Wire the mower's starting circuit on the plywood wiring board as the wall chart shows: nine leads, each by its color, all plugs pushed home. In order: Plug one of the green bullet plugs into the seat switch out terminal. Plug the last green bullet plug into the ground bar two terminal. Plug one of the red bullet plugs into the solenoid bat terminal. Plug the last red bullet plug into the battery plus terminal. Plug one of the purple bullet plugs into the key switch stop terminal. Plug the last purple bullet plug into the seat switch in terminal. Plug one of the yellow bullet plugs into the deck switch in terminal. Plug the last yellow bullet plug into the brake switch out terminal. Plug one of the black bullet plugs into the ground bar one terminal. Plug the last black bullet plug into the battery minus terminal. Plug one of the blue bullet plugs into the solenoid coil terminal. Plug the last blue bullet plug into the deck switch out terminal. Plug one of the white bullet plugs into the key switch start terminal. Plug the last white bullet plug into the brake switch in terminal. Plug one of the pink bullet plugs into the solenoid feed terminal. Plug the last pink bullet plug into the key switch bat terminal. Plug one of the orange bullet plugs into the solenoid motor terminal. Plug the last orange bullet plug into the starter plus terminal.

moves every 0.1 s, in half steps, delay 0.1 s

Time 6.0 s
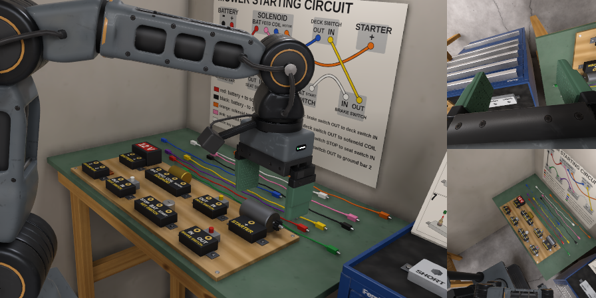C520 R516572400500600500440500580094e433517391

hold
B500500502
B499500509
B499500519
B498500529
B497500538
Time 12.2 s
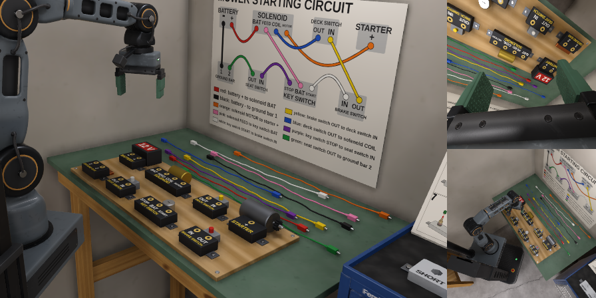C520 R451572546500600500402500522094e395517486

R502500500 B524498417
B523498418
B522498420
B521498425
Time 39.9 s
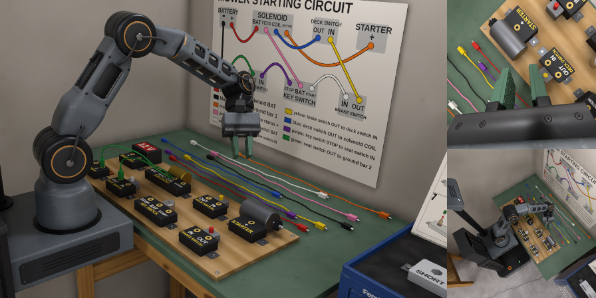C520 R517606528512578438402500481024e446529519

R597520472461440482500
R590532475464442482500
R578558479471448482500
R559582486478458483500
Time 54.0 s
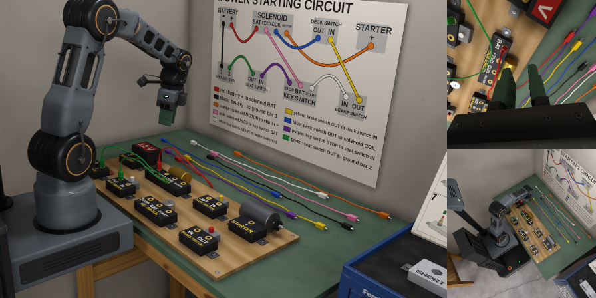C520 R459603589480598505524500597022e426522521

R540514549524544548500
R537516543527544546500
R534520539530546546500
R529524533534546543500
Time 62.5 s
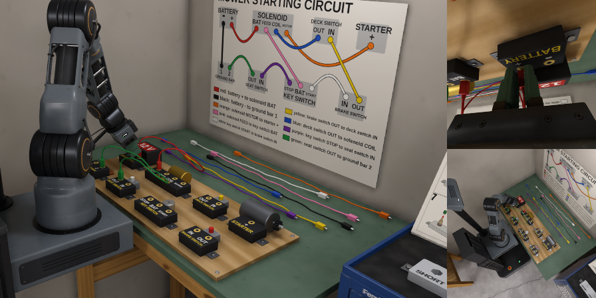C520 R432633596543587526449500586012e410525531

R501514498
hold
hold
R501510498
R501506498498500503510
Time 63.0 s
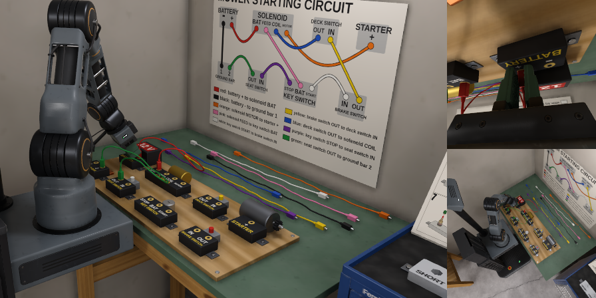C520 R432633596543587525449500586012e410525531

R501506498498500503506
hold
hold
R500500500
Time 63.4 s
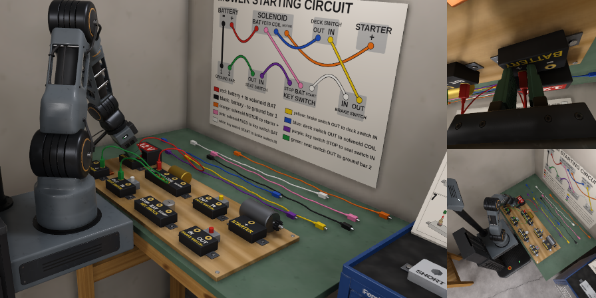C520 R432634596542587525449500586022e410525531

R497488498
R493476496
R490454494
R490434494499502502500
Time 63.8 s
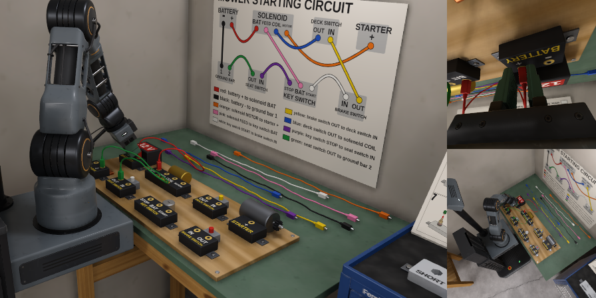C520 R431629596542587525449500586018e410523527

R497414501496508507500
R506408506491518513510
R513422513488532526500
R517440518485544538500
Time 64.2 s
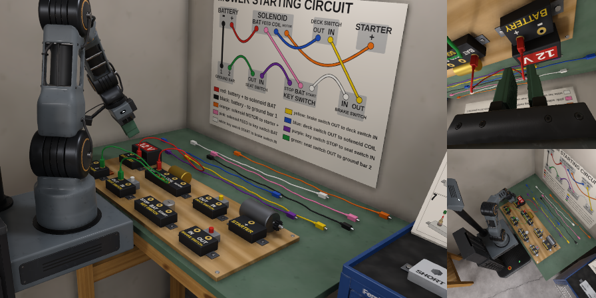C520 R431613596537591518457500590018e410520519

R523458524485550545500
R526468526489550547500
R531476529496550547500
R536484533500550548500
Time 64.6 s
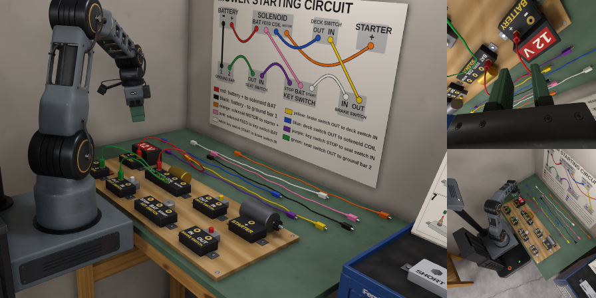C520 R436604602504600501496500600028e416522525

R539496535503550547500
R542504539507548548500
R545510541513550546500
R546510539517550544500
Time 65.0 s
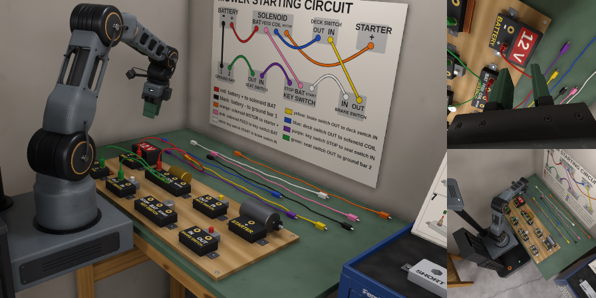C520 R444603609474596508528500596028e424526532

R546512536521550542500
R542514534525550540500
R540516530528550537500
R536518525532550535500
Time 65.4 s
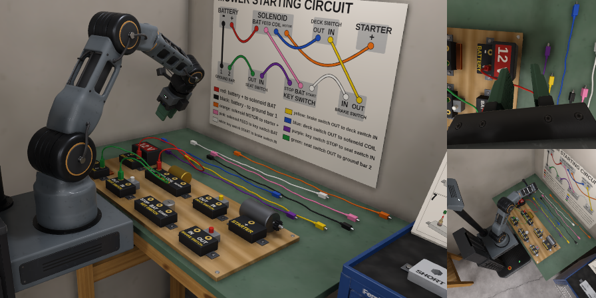C520 R453606617454582535561500580028e433531535

R531522522536550533500
R528534520537548528500
R524562515531542522500
R520586510525532516500
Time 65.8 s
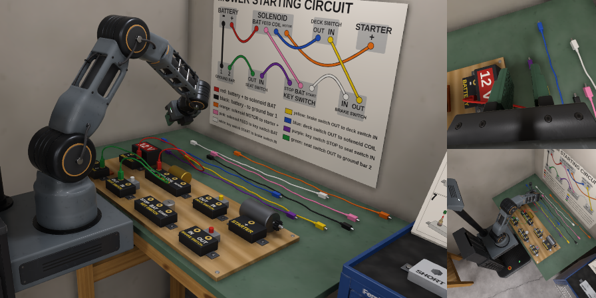C520 R461613622458555572586500551028e440534535

R509592504515518507500
R501584498
R497562498
R498538499
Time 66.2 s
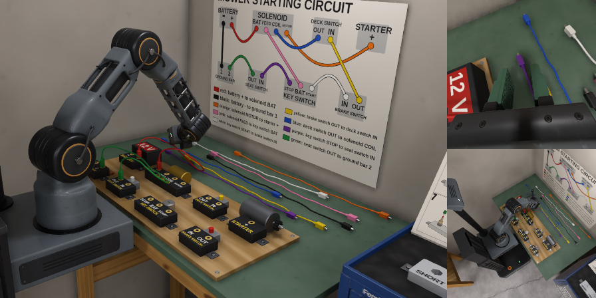C520 R462630623462549579590500544028e446542541

R498518499
hold
hold
hold
R496502507
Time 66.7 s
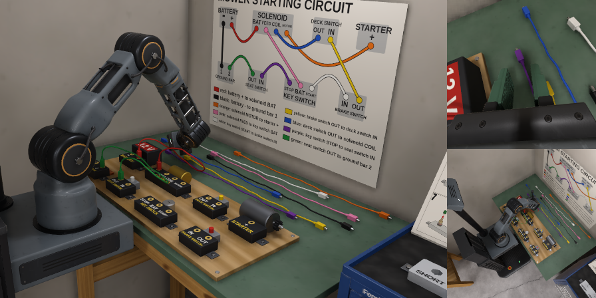C520 R462632623462549579590500544028e447543542

R491506513
R484514528500498500500
R477518540500496500500
R474520548500494500500
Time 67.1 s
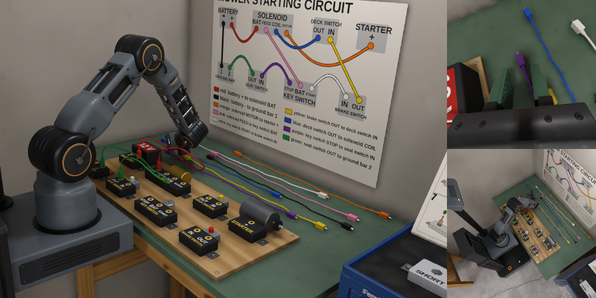C520 R459635628461549578589500545028e446546546

R472522547
R480522535500498500500
R486522522500498500500
R494520510
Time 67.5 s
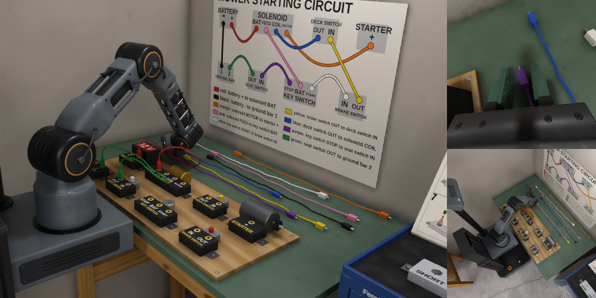C520 R454640636459549577588500547028e445552551

R498518503
hold
R500504500
R500502500500500500472
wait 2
